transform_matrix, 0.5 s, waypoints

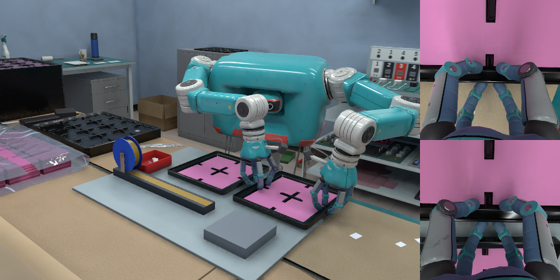R 511 120 775, 5 16 -99, 49 -86 -12, 29, tips 0 -28 124, 26 0 123, 0 14 124, -13 0 124. L 568 320 776, -5 -16 -99, -87 -48 13, 22, tips 0 20 123, 22 0 122, 0 -15 123, -16 0 123. Base. Camera 1463 395 1219, -87 -39 -31, -41 91 2
right matrix: 0.868 0.494 0.050 0.511 0.481 -0.862 0.162 0.120 0.123 -0.116 -0.986 0.775; gripper: 0.029; thumb: 0.000 -0.028 0.124; index: 0.026 0.000 0.123; middle: 0.000 0.014 0.124; ring: -0.013 0.000 0.124
left matrix: 0.497 -0.866 -0.052 0.568 -0.860 -0.483 -0.164 0.320 0.117 0.126 -0.985 0.776; gripper: 0.022; thumb: 0.000 0.020 0.123; index: 0.022 0.000 0.122; middle: 0.000 -0.015 0.123; ring: -0.016 0.000 0.123
base: 0.000 0.000 0.000

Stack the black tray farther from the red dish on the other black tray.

right matrix: 0.868 0.494 0.050 0.512 0.481 -0.862 0.162 0.120 0.123 -0.116 -0.986 0.781; gripper: 0.009; thumb: 0.000 -0.018 0.120; index: 0.013 0.000 0.118; middle: 0.000 0.001 0.117; ring: -0.001 0.000 0.117
left matrix: 0.495 -0.867 -0.053 0.568 -0.861 -0.482 -0.165 0.321 0.118 0.127 -0.985 0.781; gripper: 0.007; thumb: 0.000 0.008 0.117; index: 0.008 0.000 0.116; middle: 0.000 0.000 0.115; ring: 0.001 0.001 0.114
